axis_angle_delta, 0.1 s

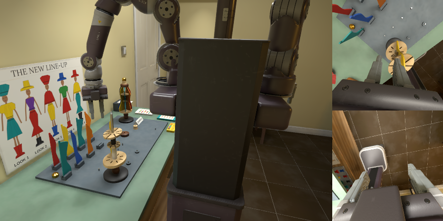R 303 -280 350, 0 0 -100, 0 -100 0, 94. L -35 472 301, -1 -1 -100, 58 -82 1, 28. Base. Camera -712 -6 621, 90 24 -35, 26 -96 2

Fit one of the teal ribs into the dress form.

right position: 0.0 0.1 0.0; rotation: -1.00 0.02 0.06 0.1
left position: -2.7 4.9 -2.5; rotation: 0.01 -0.04 -1.00 13.0; gripper: 3.2
